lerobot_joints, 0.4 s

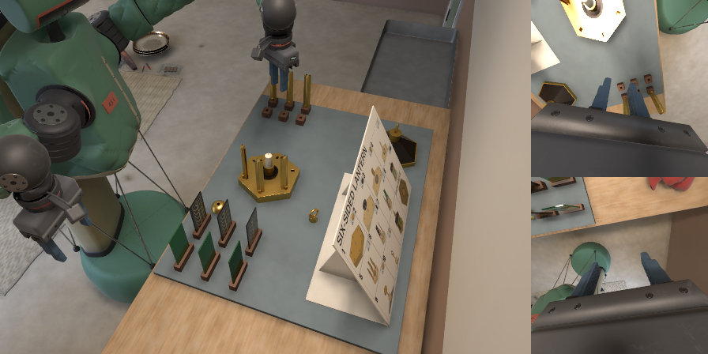R joints 71 126 -43 133 -60 104 -149, 272 -607 273, 0 0 -100, -28 -96 0, 72. L joints 112 22 -91 102 112 -92 -61, 670 -84 243, 0 -1 -100, -62 78 0, 30. Torso joints 490. Base. Camera 673 -1023 918, -4 66 -75, 100 2 -3
{"right_j1.pos": 71.4, "right_j2.pos": 126.4, "right_j3.pos": -43.1, "right_j4.pos": 132.5, "right_j5.pos": -60.0, "right_j6.pos": 104.2, "right_j7.pos": -149.3, "right_grip.pos": 66, "left_j1.pos": 112.5, "left_j2.pos": 21.6, "left_j3.pos": -91.0, "left_j4.pos": 101.8, "left_j5.pos": 111.8, "left_j6.pos": -92.2, "left_j7.pos": -61.0, "left_grip.pos": 28, "t1.pos": 490.1, "forward.pos": 0.0, "left.pos": 0.0, "turn_left.pos": 0.0}

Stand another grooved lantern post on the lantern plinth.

{"right_j1.pos": 71.4, "right_j2.pos": 126.4, "right_j3.pos": -43.3, "right_j4.pos": 132.5, "right_j5.pos": -60.1, "right_j6.pos": 104.2, "right_j7.pos": -149.4, "right_grip.pos": 66, "left_j1.pos": 109.3, "left_j2.pos": 27.7, "left_j3.pos": -88.8, "left_j4.pos": 100.5, "left_j5.pos": 108.6, "left_j6.pos": -96.6, "left_j7.pos": -95.4, "left_grip.pos": 28, "t1.pos": 490.7, "forward.pos": 0.1, "left.pos": 0.0, "turn_left.pos": 0.0}
